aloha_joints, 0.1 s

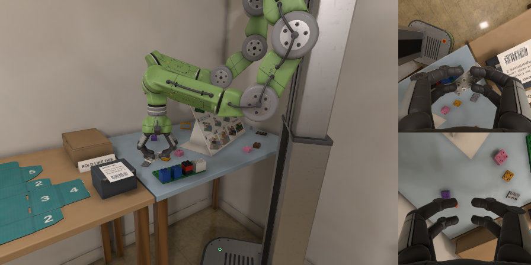R joints -1 -2 36 73 129 136 22, 500 -193 156, -1 0 -100, -31 95 0, 23, tips 19 -19 131, 18 19 130, -18 19 131, -18 -19 131. L joints -6 -32 40 95 134 128 -20, 358 171 120, 0 1 -100, 94 34 0, 9, tips 18 16 128, 18 -10 127, -18 -21 131, -18 20 131. Torso joints 839. Base. Camera 93 844 467, 18 -93 -34, -98 -20 3
[-0.102, -0.554, 0.693, 1.651, 2.333, 2.239, -0.355, 0.07, 0.018, 0.016, 0.128, 0.018, -0.010, 0.127, -0.018, -0.021, 0.131, -0.018, 0.020, 0.131, -0.010, -0.040, 0.628, 1.268, 2.257, 2.365, 0.376, 0.18, 0.019, -0.019, 0.131, 0.018, 0.019, 0.130, -0.018, 0.019, 0.131, -0.018, -0.019, 0.131, 0.839, 0.000, 0.000, 0.000]

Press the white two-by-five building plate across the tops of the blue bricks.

[-0.190, -0.595, 0.721, 1.677, 2.327, 2.262, -0.434, 0.07, 0.019, 0.016, 0.128, 0.018, -0.009, 0.127, -0.018, -0.011, 0.126, -0.018, 0.010, 0.126, -0.001, -0.040, 0.629, 1.269, 2.259, 2.367, 0.377, 0.18, 0.019, -0.019, 0.131, 0.018, 0.019, 0.130, -0.018, 0.019, 0.131, -0.018, -0.019, 0.130, 0.839, 0.000, 0.000, 0.000]
